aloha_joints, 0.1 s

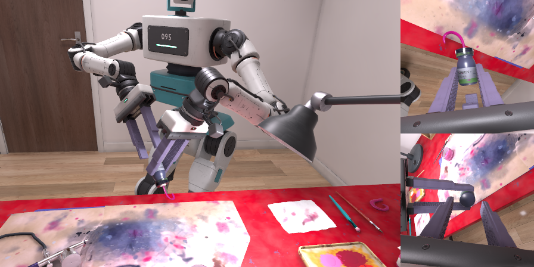R joints 77 1 -88 84 -117 44 -94, 475 248 135, 26 70 -66, 16 -71 -69, 52. L joints 27 45 -8 102 72 -97 105, 490 291 100, 23 -42 -88, 95 -7 29, 33. Torso joints 306. Camera 931 732 454, -75 -54 -38, -60 80 5
[0.469, 0.792, -0.143, 1.782, 1.258, -1.692, 1.828, 0.26, 1.336, 0.022, -1.532, 1.472, -2.050, 0.764, -1.646, 0.41, 0.306]

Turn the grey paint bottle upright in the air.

[0.469, 0.793, -0.143, 1.782, 1.258, -1.692, 1.828, 0.18, 1.336, 0.022, -1.532, 1.472, -2.051, 0.764, -1.646, 0.41, 0.306]
